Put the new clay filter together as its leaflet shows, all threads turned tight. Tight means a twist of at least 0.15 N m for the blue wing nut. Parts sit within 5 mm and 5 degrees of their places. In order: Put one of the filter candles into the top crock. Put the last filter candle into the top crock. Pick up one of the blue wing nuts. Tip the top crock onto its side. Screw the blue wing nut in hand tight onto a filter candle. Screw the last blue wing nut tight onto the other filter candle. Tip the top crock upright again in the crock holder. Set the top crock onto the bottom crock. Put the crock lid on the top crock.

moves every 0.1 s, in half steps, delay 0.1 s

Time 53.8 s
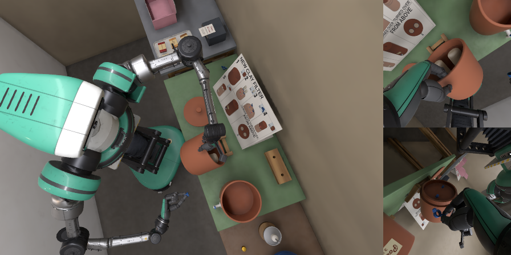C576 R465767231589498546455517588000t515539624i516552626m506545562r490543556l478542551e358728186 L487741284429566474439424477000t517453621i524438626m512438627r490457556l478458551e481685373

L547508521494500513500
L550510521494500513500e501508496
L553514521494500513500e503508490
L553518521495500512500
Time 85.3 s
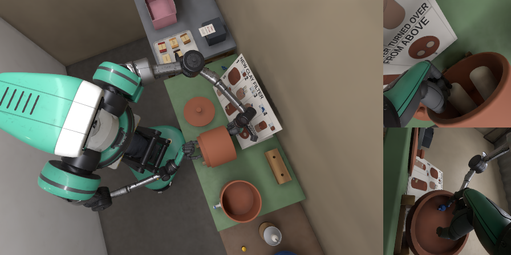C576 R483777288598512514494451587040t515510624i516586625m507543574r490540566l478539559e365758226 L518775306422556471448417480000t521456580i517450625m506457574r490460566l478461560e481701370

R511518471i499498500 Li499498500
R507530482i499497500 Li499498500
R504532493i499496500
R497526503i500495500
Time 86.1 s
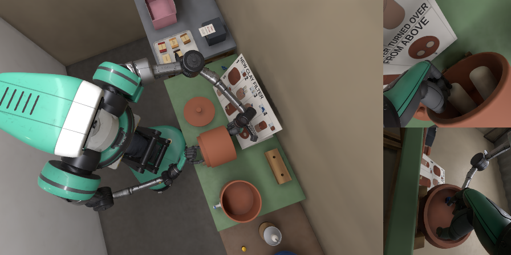C576 R485783283598511514494451587039t515510624i514584625m507543574r490540566l478539559e367758227 L518775306422556471448417480000t521456580i517450625m506457574r490460566l478461560e481701370

hold
Li499497500
Ri502497501 Li499497500
R496506502 Li499497500
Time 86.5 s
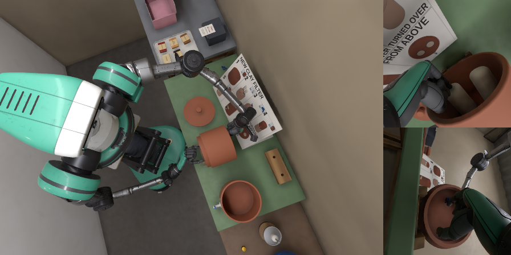C576 R485783283598511514494451587039t515510624i514583625m507543574r490540566l478539559e367758227 L518775306422556471448417480000t521456580i517450625m506457574r490460566l478461560e481701370

R495514506 Li499497500
R491520514 Li499496500
R488516524
R487502531i501502500 Li499497500
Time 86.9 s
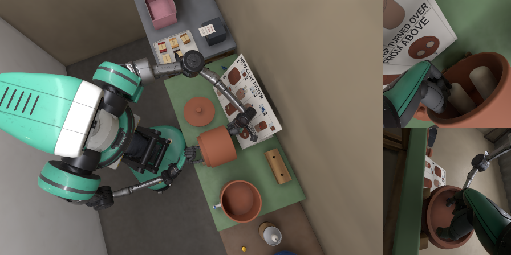C576 R484786284598511513494451587037t515510624i516580626m507543574r490540566l478539559e367758228 L518775306422556471448417480000t521456580i517450625m506457574r490460566l478461560e481701370

R489488529
R491476524i500504499
R494468516
R499466504i499505500
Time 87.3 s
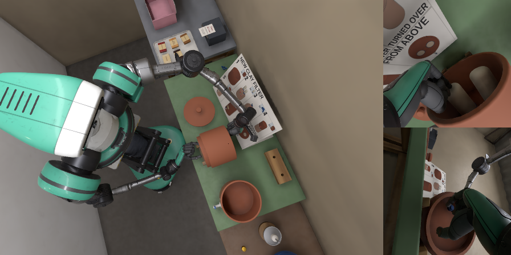C576 R482784289598511513494451587037t515510624i516580626m507543574r490540566l478539559e365759230 L518775306422556471448417480000t521456580i517449625m506457574r490460566l478461560e481701370

R505466491
R507472479i499503500
R510480472
R511492468
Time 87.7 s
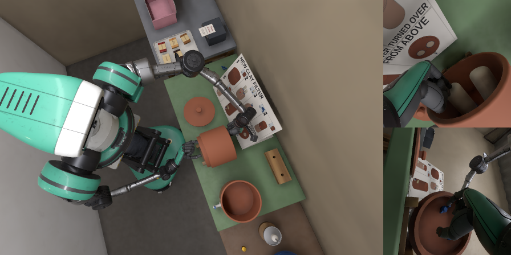C576 R483779289598512514494451587039t515510624i516585625m507543574r490540566l478539559e365758227 L518775306422556471448417480000t521456580i517449625m506457574r490460566l478461560e481701370

R514506467 Li500498500
R510520472i499498500
R507528479i499496500
R502530491i499495500 Li499498500
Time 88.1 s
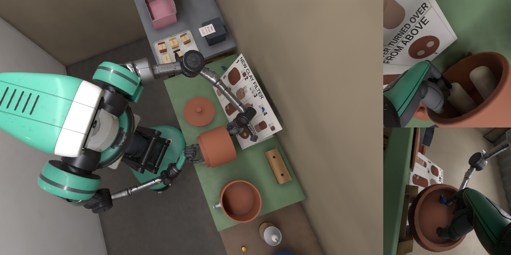C576 R485779283598511514493451587041t515510624i515588625m507543574r490540566l478539559e366757224 L518775306422556471448417480000t521456580i517449625m506457574r490460566l478461560e481701370

R499526504i500494500
R497518510i501494501
hold
R497504503i502496501
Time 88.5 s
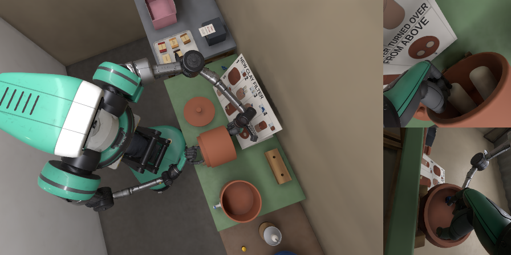C576 R485784283598511514494451587039t515510624i513584625m507543574r490540566l478539559e367758227 L518775306422556471448417480000t521456580i517450625m506457574r490460566l478461560e481701370

hold
hold
hold
R485500496t501502500i501496499
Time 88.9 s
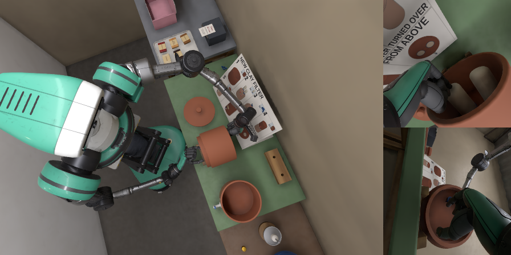C576 R485784283598512514494451587037t515510624i515580626m507543574r490540566l478539559e367758227 L518775306422556471448417480000t521456580i517450625m506457574r490460566l478461560e481701370

R475498492498498499500t500507500i500491499
R473492501491492495500t500511500i500488500
R483482517483484489500t500511500i500489500
R491478529477478484500t500511500i500494500
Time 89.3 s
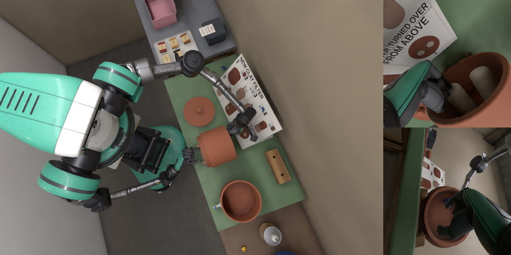C576 R481784283598510516490455589024t515518624i515570625m507543574r490540566l478539559e365757223 L518775306422556471448417480000t521456580i517450625m506457574r490460566l478461560e481701370

R493478533476476482500t500510500i500495500
R494478532476476482500t500501499i500496499
R493478531476478485500t501512497i502483496m500500498r500500498l501500499
R495484519485486490500t500503500i500499500m499500500r500500501l501500500
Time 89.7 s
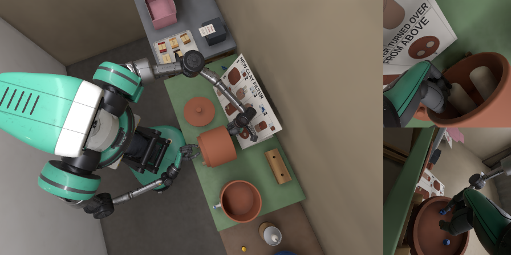C576 R480780289596503529473470592012t515527624i515564625m507543574r490540566l478539559e370755218 L518775306422556471448417480000t521456580i517450625m506457574r490460566l478461560e481701370

Rt501508499i501495499m500500499r500500499
Rt501517495i502487495m500500497r500500498l500500498
R500500500500498500500t500498501i500503501m500500501r500500501l500500501
Ri498509502
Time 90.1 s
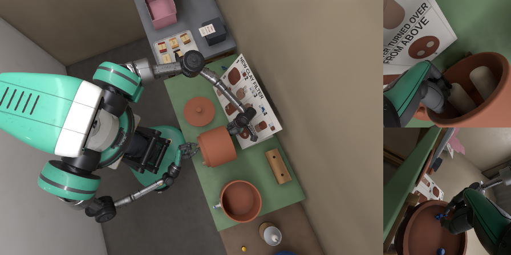C576 R479778292594502535467477592000t516540621i517551622m506543572r490540564l479540558e373754215 L518775306422556471448417480000t521456580i517450625m506457574r490460566l478461560e481701370

Rt499491503i498512503m500500502r500500502
R497498500
hold
hold
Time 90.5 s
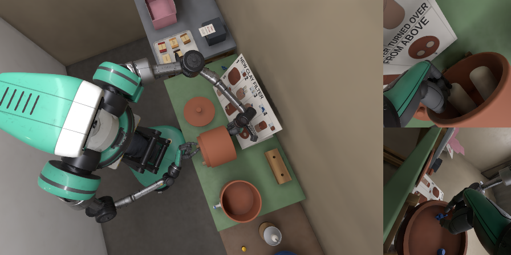C576 R479778292594502535466477591008t515530625i515563625m506543574r490540566l479539560e373754215 L518775306422556471448417480000t521456580i517450625m506457574r490460566l478461560e481701370

Re509494489
R500498500e520486475
Re529480465
Re532478464
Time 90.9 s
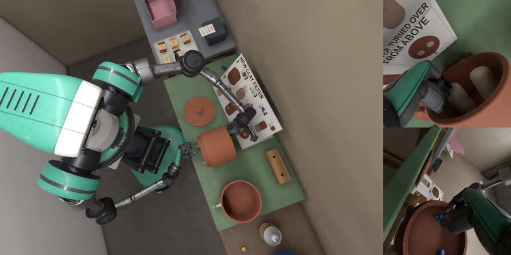C576 R479778292594502535466477591008t515530625i515563625m506543574r490540566l479539560e376752211 L518775306422556471448417480000t521456580i517450625m506457574r490460566l478461560e481701370

Re532476467
Re533476470
R499500502e533476473
R503500503e529482480
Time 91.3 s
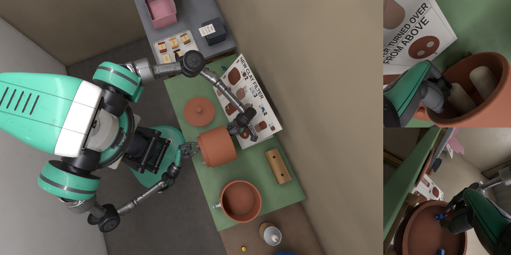C576 R479778292594502535466477591008t515530625i515563625m506543574r490540566l479539560e381748206 L518775306422556471448417480000t521456580i517450625m506457574r490460566l478461560e481701370

R512500505e524492496
R518500507500502500500e519500508
R521498509 Li499497500
R518498507
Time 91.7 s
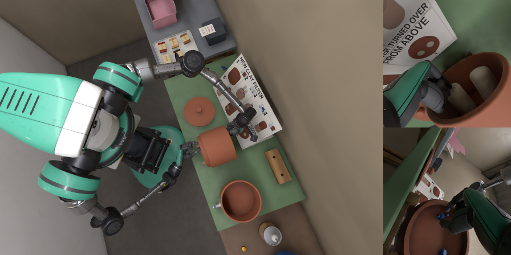C576 R481778293594502534467477592008t515530625i515563625m506543574r490540566l479539560e386746205 L518775306422556471448417480000t521456580i517450625m506457574r490460566l478461560e481701370

hold
R502500501510500503500
R498498499528500510500
R498500499544500516500
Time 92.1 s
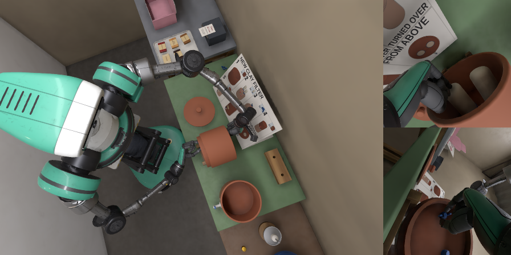C576 R484778294594502534468473591008t515530625i515563625m506543574r490540566l479539560e387747207 L518775306422556471448417480000t521456580i517449625m506457574r490460566l478461560e481701370

R498500499552500519500
R500500500553502521500
R499500502553502521500
R499500502553502518500
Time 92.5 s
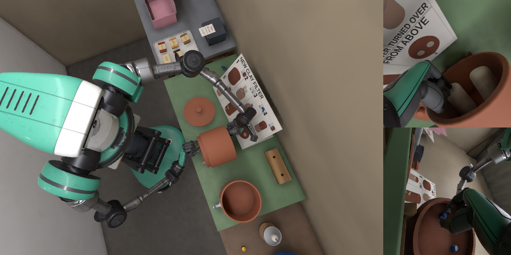C576 R484778293594502534474440575008t515530625i515563625m506543574r490540566l479539560e386752214 L518775306422556471448417480000t521456580i517449625m506457574r490460566l478461560e481701370

R500498500553502518500
R500500500546500517500
R500500500532500511500
R499498502522502508500 Li500498500
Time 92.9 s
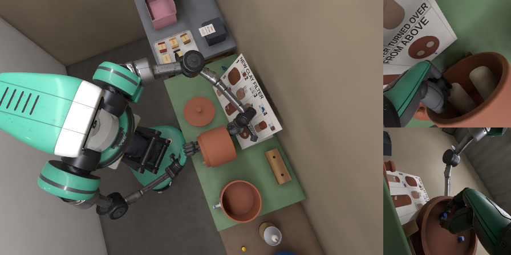C576 R484778293594502535482417553009t514530625i515563625m506543574r490540566l479539560e386754220 L518775306422556471448417480000t521456580i517449625m506457574r490460566l478461560e481701370

R497498500518502507500t502501499
R497498500518500507500
R500500500516500506500
R500500500516500506500
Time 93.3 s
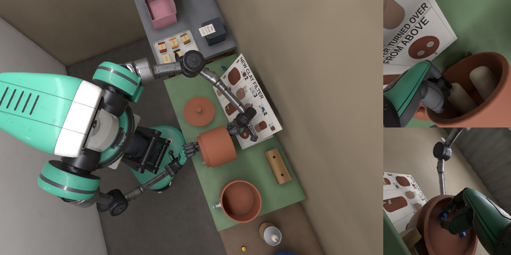C576 R484778293594502534487410541009t515530624i515564625m506543574r490540566l479539560e385755223 L518775306422556471448417480000t521456580i517450625m506457574r490460566l478461560e481701370

R500500500516500506500 Li499497500
R497498500518500507500t501504499i501495499m500500499r500500499l500500499 Li499497500
R498498499494500498500t501506499i501493498m500500497r500500497l500500497
R500500500
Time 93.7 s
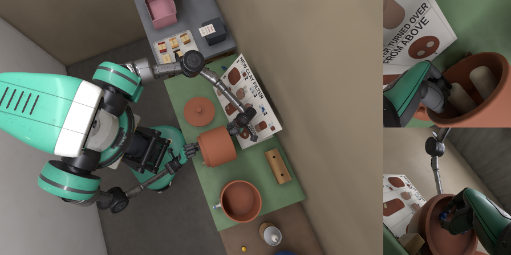C576 R484778294594502535491405529007t515530624i516562625m506543574r490540566l479539559e385756226 L518775306422556471448417480000t521456580i517450625m506457574r490460566l478461560e481701370

Rm500500497r500500497
Rm500500497r500500497l501500498
Rm500500497r500500497l501501498 L497500500
R500500500510500503500t500501500i500498500m500500497r500500497l500500498
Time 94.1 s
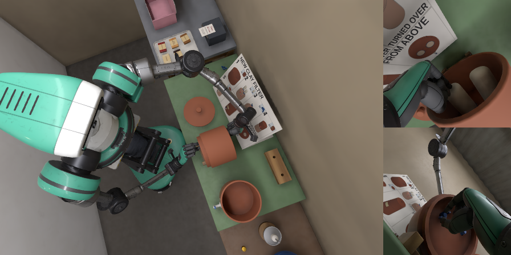C576 R484778293594501535488407535003t515534623i516560624m507544570r490540562l479540556e385756225 L518775306422556471448417480000t521456580i517450625m506457574r490460566l478461560e481701370

R498500499528500510500i500499500r500501498l500501498
R500500500543502517500l500500499
R500500500550502521500t501500500r500501500
R500500500553502521500i500499500m500500501r500500502l500500501
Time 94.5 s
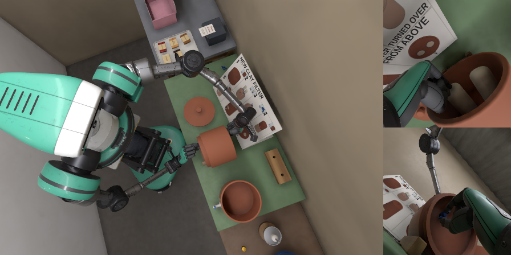C576 R484778293594502535496401515003t514534624i516560625m507544567r490541560l479540554e384758230 L518775306422556471448417480000t521456580i517450625m506457574r490460566l478461560e481701370

R500500500554500519500t501499500m500500502l500500502
R500500500546502517500i500500501m500500503r500500502l500499502
R500500500534502512500r500500502l500499502
R500500500522502508500m500500502
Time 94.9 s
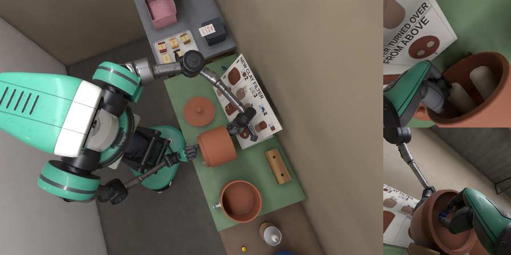C576 R484778293594501535507401484004t515533624i516560625m507544569r490541562l478540556e382759236 L518775306422556471448417480000t521456580i517449625m506457574r490460566l478461560e481701370

R501500498518500507500m500500502r500500502l501500502
R501500498516500508500
R500500500518500507500
R500500500522500508500t500500501
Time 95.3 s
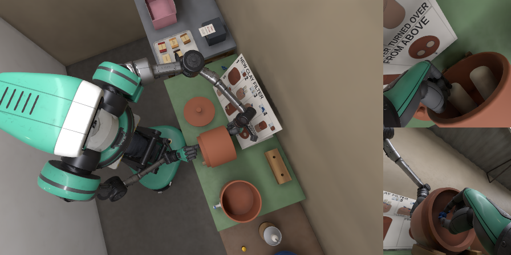C576 R484778293594502535513406469005t515532624i516561626m507544572r491541564l479539558e380760239 L518775306422556471448417480000t521456580i517449625m506457574r490460566l478461560e481701370

R501500498535502514500m500500501e493502515
R501498498541502516500r500500501
R500500500534500512500t500499500i499502500m499500502r500500502l500500501e499500504
R500500500522500508500t500498500i499504500
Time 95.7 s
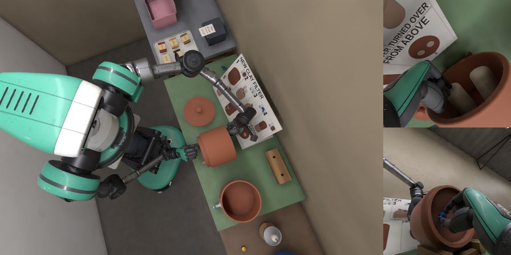C576 R484778293594501534520417448005t515532625i516560626m507544573r491541565l479539558e379760242 L518775306422556471448417480000t521456580i517449625m506457574r490460566l478461560e481701370

R501500498513500506500e505500497
Ri499503500
Ri499503500
R500500500500500500500
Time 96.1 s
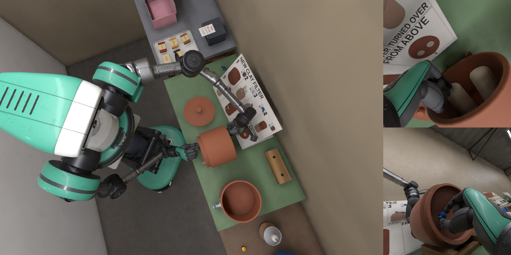C576 R484778293594502535523422442008t515530624i515564625m506544574r491541566l479539559e380760241 L518775306422556471448417480000t521456580i517449625m506457574r490460566l478461560e481701370

hold
hold
R499498502521500507500i499500500e503500500
R499498502537498512500
R499498502531498510500
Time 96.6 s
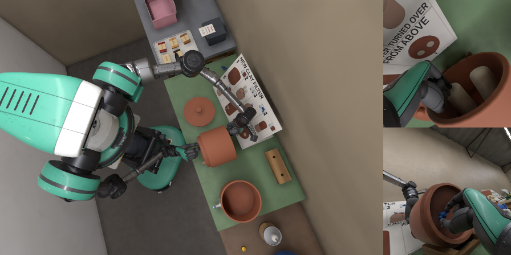C576 R484778294594501535526431433009t515530624i515565626m506544574r491541566l479539559e380760241 L518775306422556471448417480000t521456580i517450625m506457574r490460566l478461560e481701370

R500500500515500504500i499499499
hold
R500500500500500500500
Ri499499500
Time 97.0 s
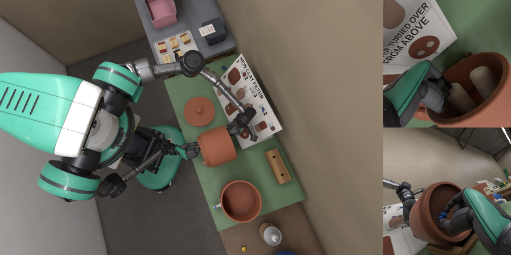C576 R484778294594500535527436428009t515530625i515564625m506544574r491541566l479539559e379760242 L518775306422556471448417480000t521456580i517450625m506457574r490460566l478461560e481701370

hold
Ri499498500
hold
Ri500498500
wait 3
R497498500488500495500i500498499
R494498501471500489500
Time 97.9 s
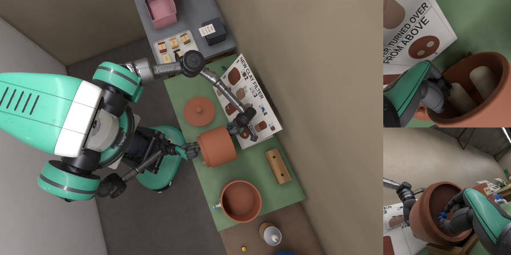C576 R484778294593500536527435429009t515530625i515564626m506544574r491541566l479539559e379760242 L518775306422556471448417480000t521456580i517450625m506457574r490460566l478461560e481701370

R496498499445500478500i500498499e527494473
R497498500422500469500
R501498498408500463500i500501501
R500500500406500464500
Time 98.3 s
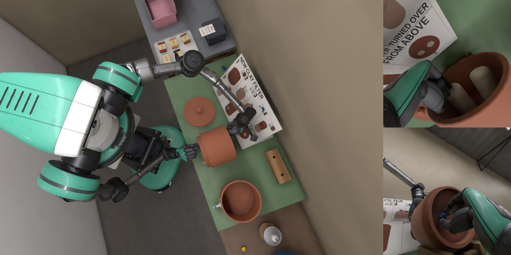C576 R483778294594500535512405470008t515530625i515562625m506544574r491541566l479539559e385758235 L518775306422556471448417480000t521456580i517450625m506457574r490460566l478461560e481701370

R500498500406500464500
R499498502412498466500
R498498499442498476500
R498500499475498490500
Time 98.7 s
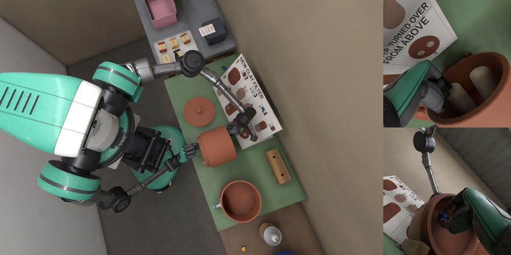C576 R483778294594500535492403523008t515530625i515563626m506544574r491541566l479539559e388756227 L518775306422556471448417480000t521456580i517450625m506457574r490460566l478461560e481701370

hold
hold
R500498500
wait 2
R500498500
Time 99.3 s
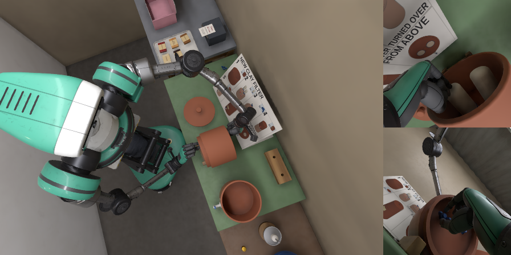C576 R483778294593500536490405528008t515530625i515563626m506544574r491541566l479539559e388755224 L518775306422556471448417480000t521456580i517450625m506457574r490460566l478461560e481701370

hold
R500498500
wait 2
Re515494491
Re531484481
R500498500e543478476
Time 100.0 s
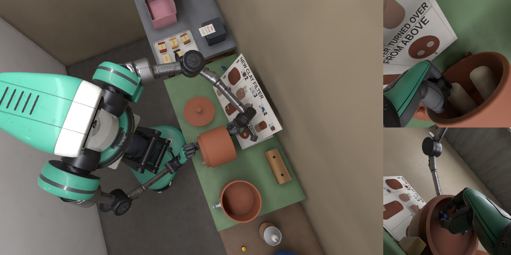C576 R483777294593500536490404528008t515530625i515563626m506544574r491541566l479539559e391754222 L518775306422556471448417480000t521456580i517450625m506457574r490460566l478461560e481701370

Re546474479
Re548474483
R500500500e550472487
Re552470491
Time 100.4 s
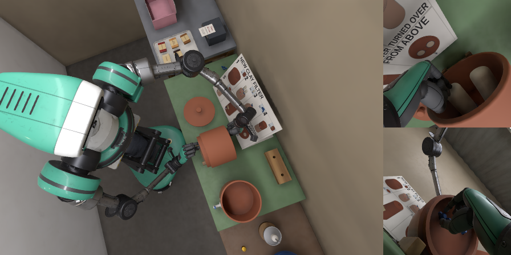C576 R483777294593500536490404528008t515530625i515563626m506544574r491541566l479539559e398750219 L518775306422556471448417480000t521456580i517450625m506457574r490460566l478461560e481701370

Re552468496
R499498502e551468501
Re551468504
Re543472507
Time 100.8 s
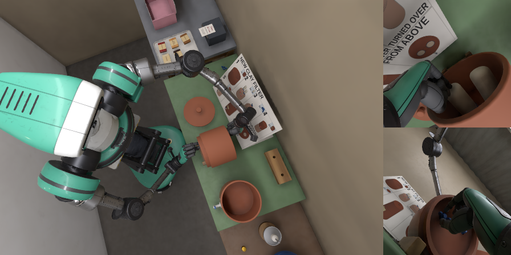C576 R483777294593500535489405528008t515530625i515563626m506544574r491541566l479539559e411742218 L518775306422556471448417480000t521456580i517450625m506457574r490460566l478461560e481701370

R500500500
hold
hold
hold
R498498499514500509500
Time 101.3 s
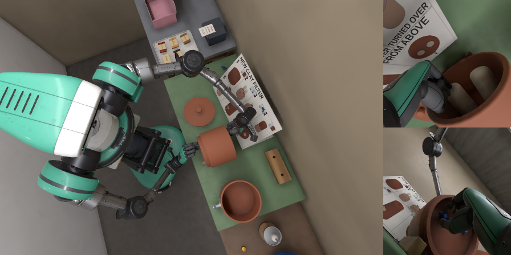C576 R484778294594500535490405528008t515530625i515563626m506544574r491541566l479539559e414740219 L518775306422556471448417480000t521456580i517450625m506457574r490460566l478461560e481701370

R498498499527502514500e479520506
R498500499534502518500
R500500497534502518500 L496498499
R500498497536500519500
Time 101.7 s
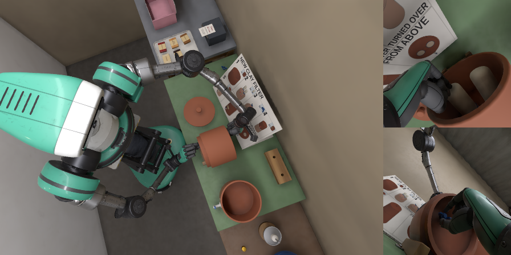C576 R484778294594503535498401514008t515530625i515563626m506544574r491541566l479539559e411743220 L518775306422556471448417480000t521456580i517450625m506457574r490460566l478461560e481701370

R500498497536500519500
R498500499534500518500
R498500499533500520500
R498498499533500520500
